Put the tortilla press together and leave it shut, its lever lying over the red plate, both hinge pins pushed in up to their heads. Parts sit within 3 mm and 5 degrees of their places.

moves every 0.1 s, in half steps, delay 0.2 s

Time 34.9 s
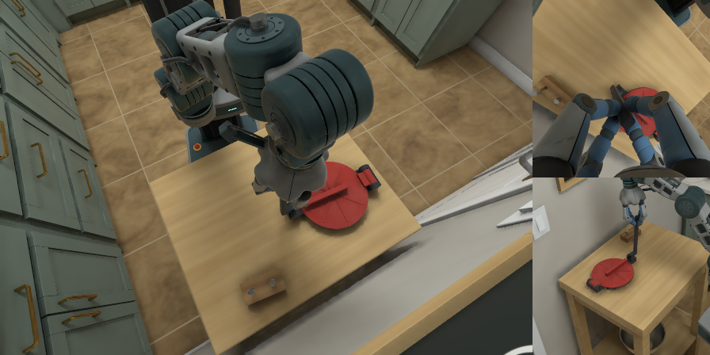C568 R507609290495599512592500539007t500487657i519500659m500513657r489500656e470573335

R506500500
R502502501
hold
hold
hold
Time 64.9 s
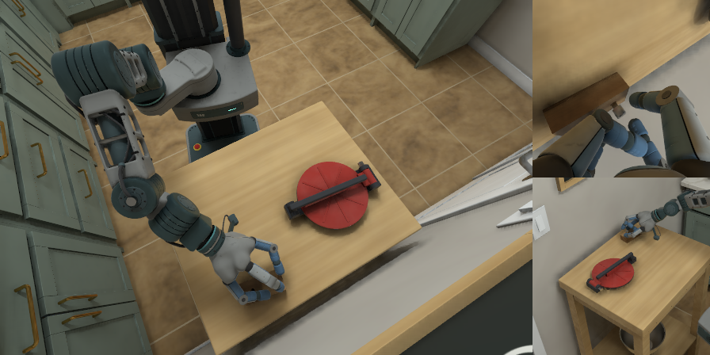C568 R500654247570557456548418470000t500528621i527500658m500528658r472500658e426583329

Ri489500497r511500496
Ri489500497r511500496
Ri489500496r511500496
Ri488500495
hold
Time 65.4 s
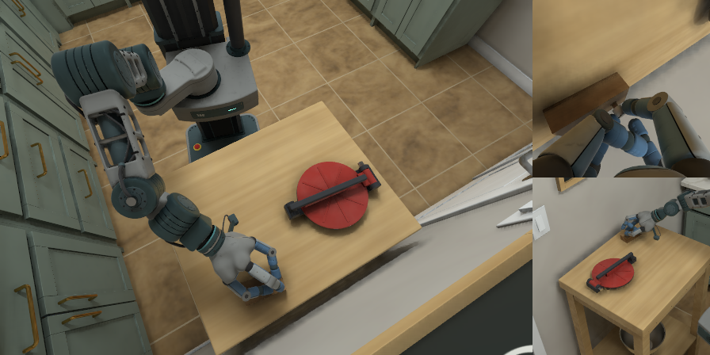C568 R500654247570557456548418470000t500528621i514500656m500528658r485500656e426583330

hold
R500496500r511500495
R500490500
R500478500
R499470502498500501500
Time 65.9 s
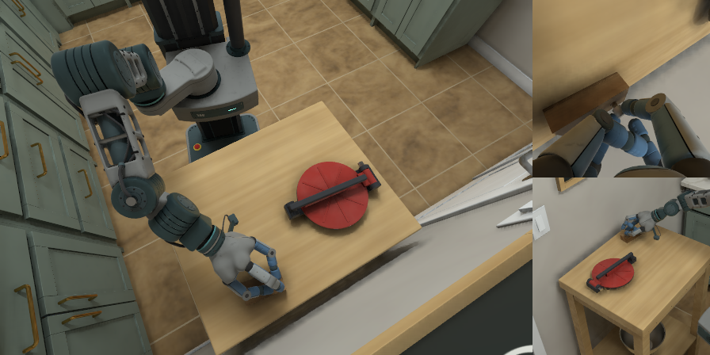C568 R500654247570557456548418470000t500528621i513500657m500528658r485500657e426583330

R502464509492496506500
R503462518488490511500
R502466530480482517500
R501474540472474525500
R503482551466468529500
